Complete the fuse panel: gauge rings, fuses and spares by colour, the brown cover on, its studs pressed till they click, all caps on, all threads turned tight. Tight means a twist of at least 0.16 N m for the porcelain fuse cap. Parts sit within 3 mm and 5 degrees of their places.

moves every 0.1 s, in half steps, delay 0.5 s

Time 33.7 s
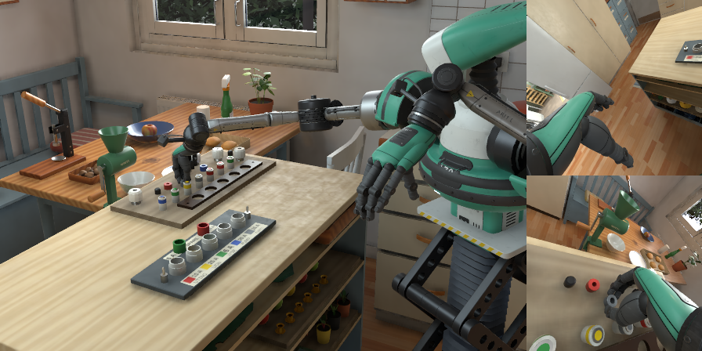C522 R439678681500600500451500587018t515530624i524562625m506562625r490540563l479539557e537628673 L554612493500600500586500550096t515512623i521394624m504394625r487393622l472396602e639600461

R500482500r500501498l500501498
R503468495500494500500
R510456484500484500500
R523452464500476500500r499501499l500501499
R539454439498472501500t500511497
R551464422499470498500t500512497i499494499m500493498r499501499
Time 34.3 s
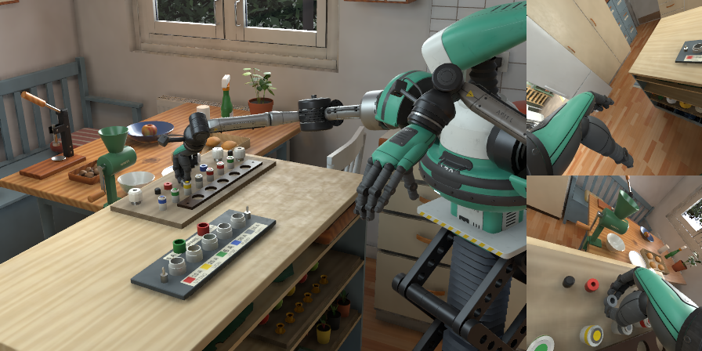C522 R439678681500600500451500587018t515530624i523562625m506562626r490540559l479540553e537628674 L554612493500600500586500550096t515512623i521394624m504394625r487393622l472396602e639600461

R557474414499468498500r500502499
R559482410499468498500m500493497
R559488410499468498500
R556492410498468497500
R558496409498468497500
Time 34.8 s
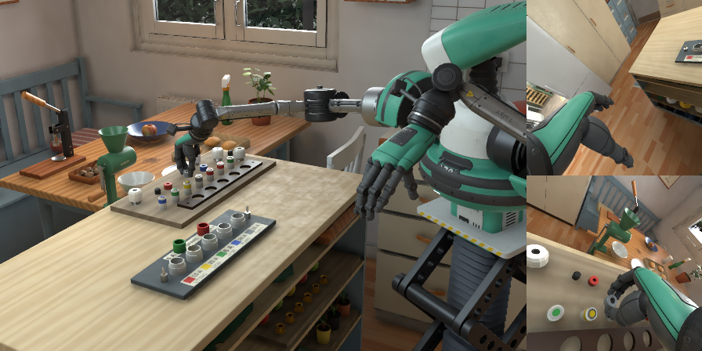C522 R444667673499600500438499578018t515530624i523562625m506562626r490542557l478542551e542621681 L554612493500600500586500550096t515512623i521394624m504394625r487393622l472396602e639600461

R558498409499468498500
R558500409499468498500
R556504410499468498500
R558508412499468498500
R551512419497468500500
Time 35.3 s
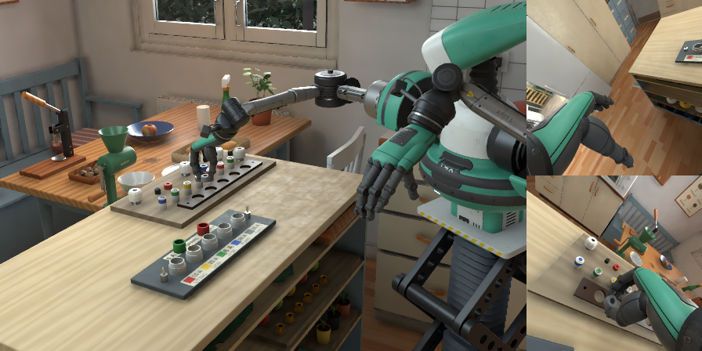C522 R460662649499600501417499556017t515529624i523562626m506562626r490543556l478542551e549613688 L554612493500600500586500550096t515512623i521394624m504394625r487393622l472396602e639600461

R541516435497468500500
R528518455499474498500
R517518474499480498500
R509514488499488498500
hold
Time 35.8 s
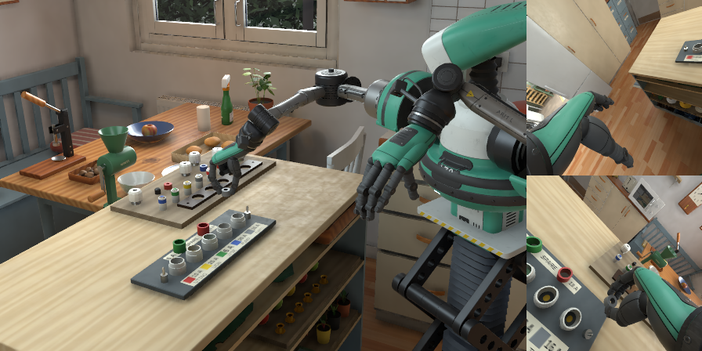C522 R475663625500600501404499529017t515529624i523562626m506562625r490543556l478542551e549613688 L554612493500600500586500550096t515512623i521394624m504394625r487393622l472396602e639600461

R500502500500498500500
hold
hold
R498502497
R493508495
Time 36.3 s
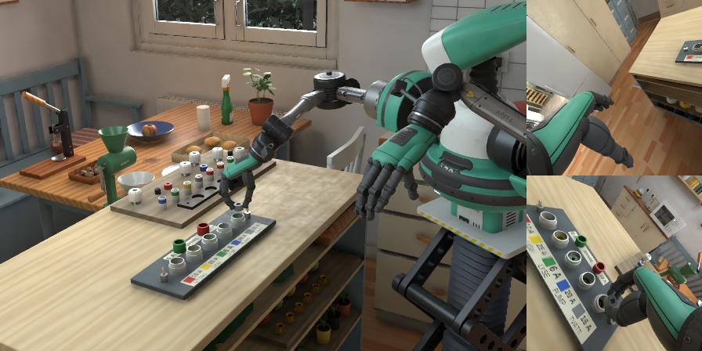C522 R482667614500600500400500508017t515529624i523562626m506562625r490543556l478542551e548614687 L554612493500600500586500550096t515512623i521394624m504394625r487393622l472396602e639600461

R495512497
R500512500
R503512500
R500510500
R500508500
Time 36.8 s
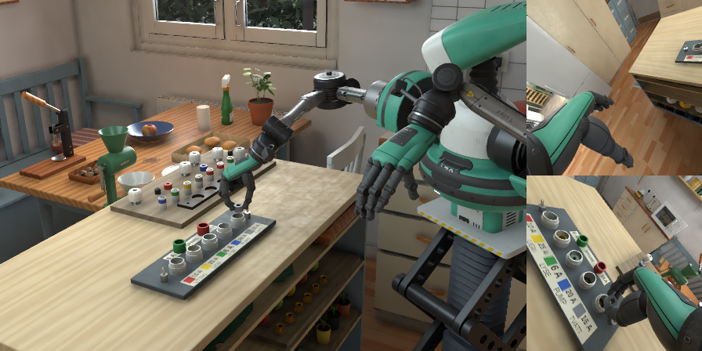C522 R482668613500600500400500507017t515529624i523562626m506562625r490543556l478542551e548614687 L554612493500600500586500550096t515512623i521394624m504394625r487393622l472396602e639600461

R500506500
hold
hold
Rt501509498i500496499m500496499
R500502500t500503499i500499499m500499499
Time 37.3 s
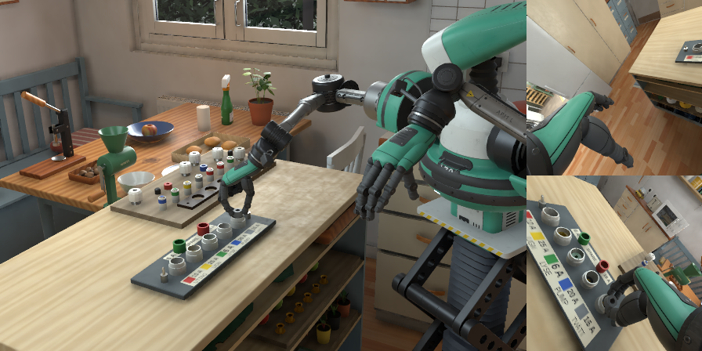C522 R482671613500600500400500507017t515529624i523562626m506562625r490543556l478542551e548616687 L554612493500600500586500550096t515512623i521394624m504394625r487393622l472396602e639600461

Rt500499500i500501500m500501500
Rt500499500i500502500
Rt500499500i500502500m500502500
Rt500498500i500503500m500503501
Rt500495500i500507500m500508501r500499501l500499501
